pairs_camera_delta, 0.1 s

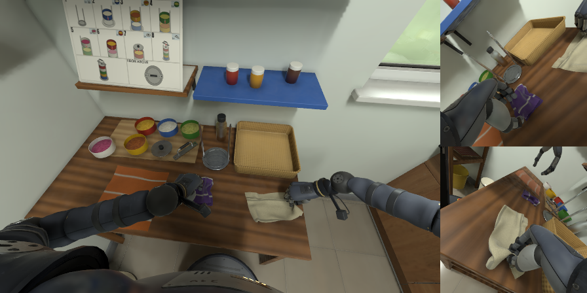R 303 240 724, 0 62 79, -99 -10 8, 0, tips 14 35 125, 21 49 125, 4 49 125, -13 47 122, -28 49 109. L -89 175 624, 0 61 79, -33 74 -58, 42, tips 15 -18 125, 21 -75 126, 4 -76 126, -13 -76 122, -27 -78 110. Base. Head 8 52. Camera 751, 0 -62 -79

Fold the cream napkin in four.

R: position x=+13 y=+8 z=+7 rotation rx=+0.0 ry=+0.1 rz=+0.0 thumb thumb_x=+2 thumb_y=+16 thumb_z=-5 index index_x=-1 index_y=-10 index_z=-4 middle middle_x=+0 middle_y=-5 middle_z=-2 ring ring_x=+0 ring_y=+1 ring_z=+0 little little_x=+0 little_y=+0 little_z=+0 | L: position x=+0 y=+0 z=+0 grip=-1 thumb thumb_x=+0 thumb_y=+0 thumb_z=+0 index index_x=+0 index_y=-1 index_z=-1 middle middle_x=+0 middle_y=+0 middle_z=+0 ring ring_x=+0 ring_y=+0 ring_z=+0 little little_x=+0 little_y=+0 little_z=+0 | base forward=+0 left=+0 turn_left=+0.0 | head pan=+0.1 tilt=+0.0
